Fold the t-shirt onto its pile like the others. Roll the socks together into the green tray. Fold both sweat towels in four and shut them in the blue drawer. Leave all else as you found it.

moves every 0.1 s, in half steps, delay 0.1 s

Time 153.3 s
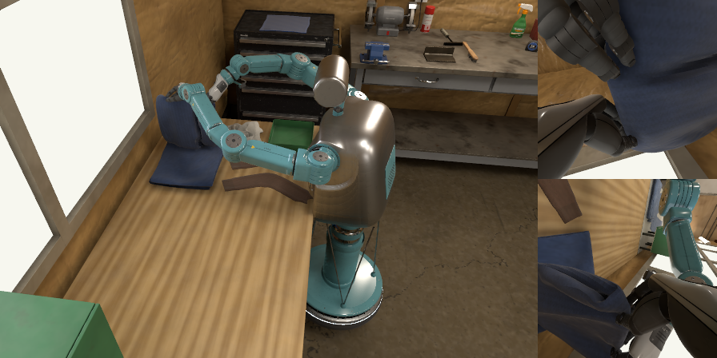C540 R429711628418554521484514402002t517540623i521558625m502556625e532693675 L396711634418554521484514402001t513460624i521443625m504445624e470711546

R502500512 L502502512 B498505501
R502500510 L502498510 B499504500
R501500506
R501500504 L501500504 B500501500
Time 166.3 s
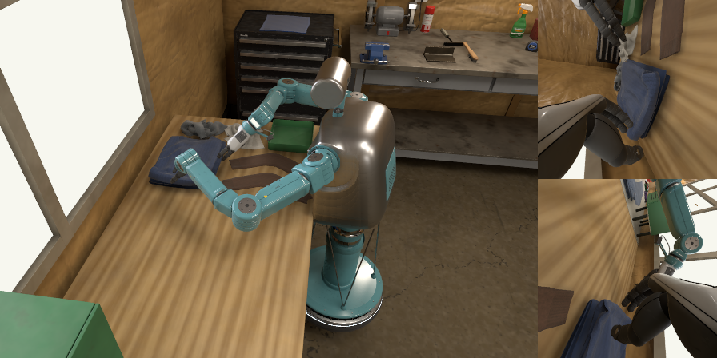C540 R458748587449580530446497416036t515522624i521572625m504572625e521715660 L411751554441581509485500401036t515478624i521428625m504428625e483726479

R505498503
L500500500
hold
hold
R501502502499502498500 L499500502499498498500
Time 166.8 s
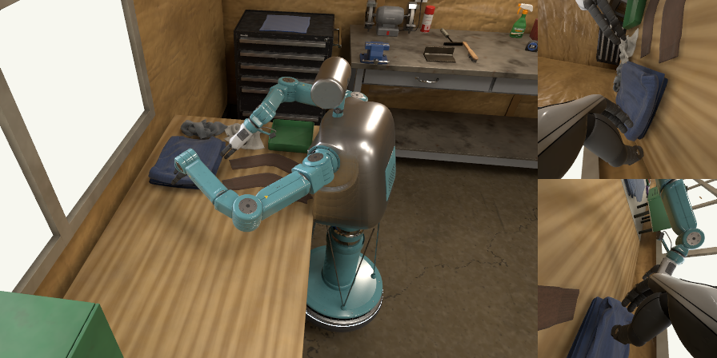C540 R460748588452581532444500417036t515522624i521572625m504572625e521714661 L412751553443582509485501401036t515478624i521428625m504428625e483726478

R502502508499504496500 L500500506499494498500t500501500i500499500m500499500
R506504515496508495500 L498502513499486496500
R510506520494512493500 L497502520498480494500t500502500i500498500m500499500
R510508526493516492500 L497502524500476492500m500499500
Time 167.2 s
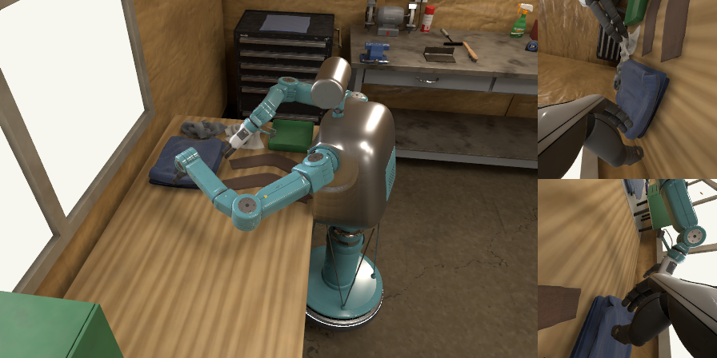C540 R461748590454583533442500419036t515522624i521572625m504572625e521714662 L412752554444583506490500401037t515479624i521427625m504427625e482726479

R511508530493518492500 L495504526500474492500t500502500m500498500
R511508530493518492500 L495504526499472490500i500499500
R511508530491518490500 L493504527501472489500t500502500i500498500e483492526
R511510530491518490500 L491504528502472491500m500499500
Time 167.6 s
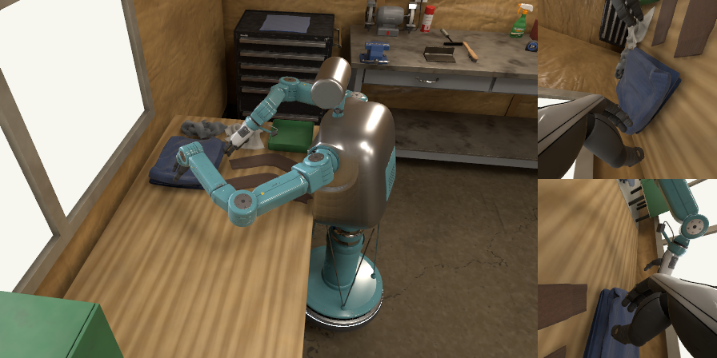C540 R464750595463587533432500426036t515522624i521572625m504572625e522716665 L411752559450586496508500400040t515481624i521426625m504425625e479725484

R508510529493518492500 L491504528502472491500t500502500m500499500
R508510527493516492500 L491504528502472491500i500499500m500499500
R508510527491516492500 L491506526502472491500t500502500i500499500m500498500
R508512527491516492500e509504518 L491506526504474491500i500499500
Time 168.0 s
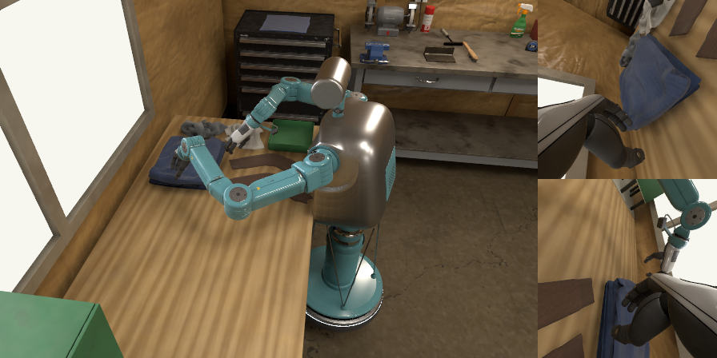C540 R466752601473591532424500436036t515522624i521572625m504572625e524718669 L409753564458590487528500404043t515482624i521424625m504424625e475724490

R507512525492516494500 L491506526504474491500t501502500i500498500
R505510524492516494500 L489506526504472493500m500499500
R505510524492516494500 L489506526504472493500t500502500m500499500
R505512524492516494500 L489506526504474493500t500501500i500499500m500499500
